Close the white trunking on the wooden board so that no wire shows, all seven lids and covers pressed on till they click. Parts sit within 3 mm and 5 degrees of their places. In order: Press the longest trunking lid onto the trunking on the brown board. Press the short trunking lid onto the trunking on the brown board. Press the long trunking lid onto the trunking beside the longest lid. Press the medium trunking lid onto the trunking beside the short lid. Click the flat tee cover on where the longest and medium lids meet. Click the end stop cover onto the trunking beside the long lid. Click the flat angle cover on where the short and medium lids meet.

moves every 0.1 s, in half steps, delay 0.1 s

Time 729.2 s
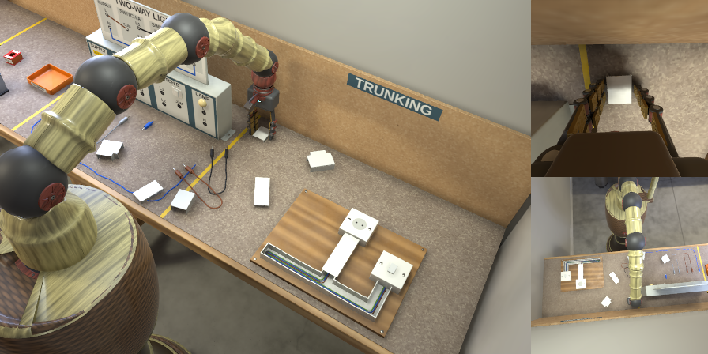C549 R507789548500600500586500449055e460654479

R500496497500500500460
R499496496500500500460
R500496497500500500490
R500496497500500500490
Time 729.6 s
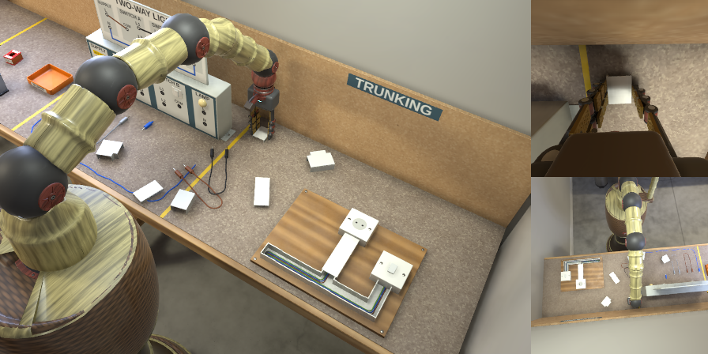C549 R507789548500600500586500449045e460654479

R500496497500500500490
hold
hold
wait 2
R499478496
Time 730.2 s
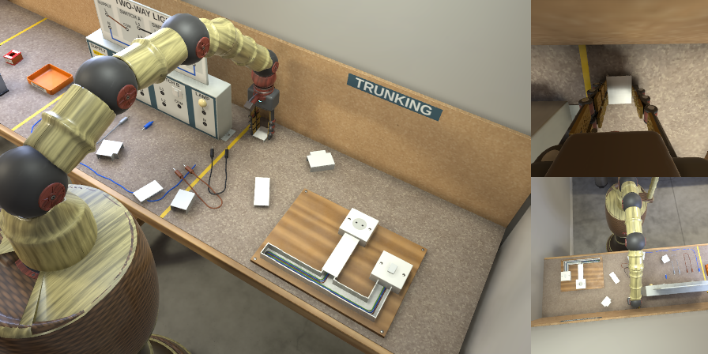C549 R507789548500600499586499449044e460655479

R501456492
R511418479
R520400457
R538400428
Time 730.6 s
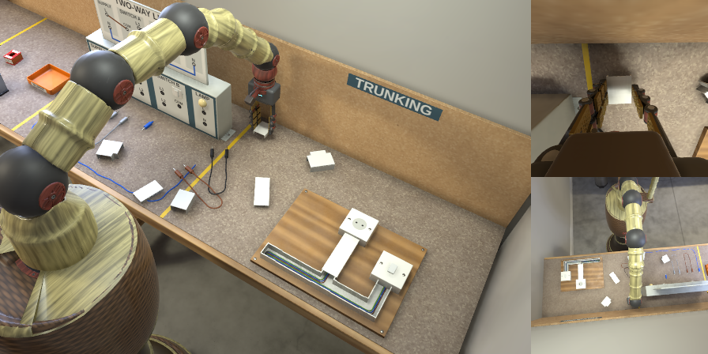C549 R508779546501600500586499449044e460647477

R549422401
R559450383497500502500
R562470378
R563486375497502502500
